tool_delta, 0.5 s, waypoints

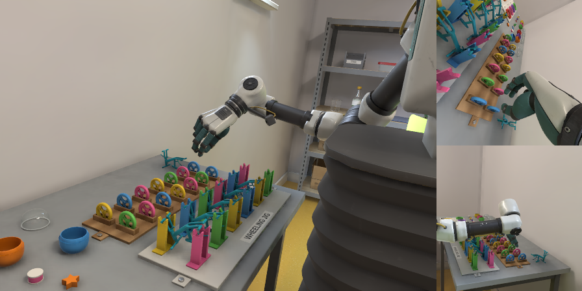R -18 263 907, -41 89 22, -55 -5 -83, 21, tips 15 28 124, 24 65 125, 6 65 125, -10 40 66, -21 39 59. Base. Camera 359, 3 26 96, 100 -10 0

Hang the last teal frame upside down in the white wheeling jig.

R417479567511494508500t500500500i500500500m500500500r500500500l500500500 B500500500
